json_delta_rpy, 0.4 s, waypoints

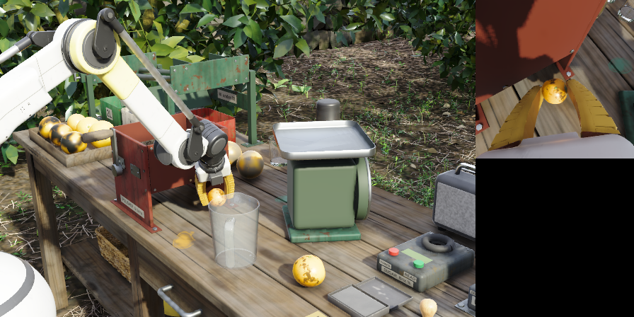R 286 -732 872, 43 -33 -84, -38 -91 16, 50. Camera -1036 99 1545, 78 -53 -34, -57 -82 -3

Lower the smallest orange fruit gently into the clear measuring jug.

{"arm": {"position": {"x": -101.9, "y": 48.8, "z": 91.6}, "rotation": {"roll": 8.0, "pitch": 12.3, "yaw": 12.0}, "grip": 0.42}}
